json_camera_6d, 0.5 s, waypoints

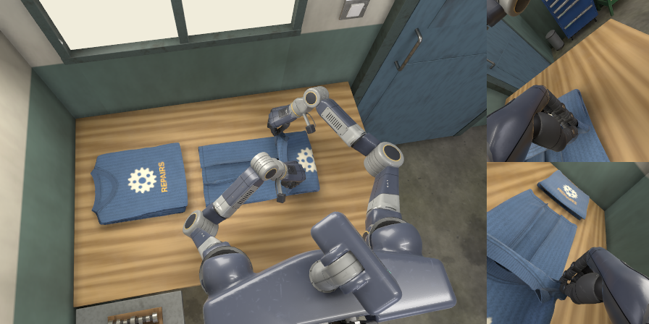R 131 -117 1368, -1 39 92, -100 8 -5, 0, tips 15 42 125, 21 54 126, 2 48 125, -13 47 122, -28 49 109. L 175 82 1285, -2 39 92, -97 23 -12, 0, tips 16 -34 123, 21 -46 124, 4 -46 125, -13 -47 122, -28 -49 109. Base. Camera 1314, 2 -39 -92
{"right": {"position": [0.131, -0.117, 1.368], "rotation": [0.089, 0.919, -0.385, -0.996, 0.077, -0.046], "gripper": 0.000, "thumb": [0.015, 0.042, 0.125], "index": [0.021, 0.054, 0.126], "middle": [0.002, 0.048, 0.125], "ring": [-0.013, 0.047, 0.122], "little": [-0.028, 0.049, 0.109]}, "left": {"position": [0.175, 0.082, 1.285], "rotation": [0.255, 0.891, -0.375, -0.967, 0.228, -0.117], "gripper": 0.000, "thumb": [0.016, -0.034, 0.123], "index": [0.021, -0.046, 0.124], "middle": [0.004, -0.046, 0.125], "ring": [-0.013, -0.047, 0.122], "little": [-0.028, -0.049, 0.109]}, "base": [0.000, 0.000, 0.000]}

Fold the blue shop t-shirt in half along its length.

{"right": {"position": [0.130, -0.117, 1.369], "rotation": [0.088, 0.918, -0.386, -0.996, 0.077, -0.045], "gripper": 0.000, "thumb": [0.021, 0.080, 0.103], "index": [0.019, 0.030, 0.115], "middle": [0.005, 0.037, 0.119], "ring": [-0.013, 0.047, 0.122], "little": [-0.028, 0.049, 0.109]}, "left": {"position": [0.173, 0.082, 1.285], "rotation": [0.256, 0.891, -0.375, -0.966, 0.229, -0.116], "gripper": 0.000, "thumb": [0.020, -0.068, 0.106], "index": [0.018, -0.028, 0.115], "middle": [0.005, -0.037, 0.120], "ring": [-0.012, -0.046, 0.122], "little": [-0.028, -0.050, 0.109]}, "base": [0.002, 0.099, 0.002]}
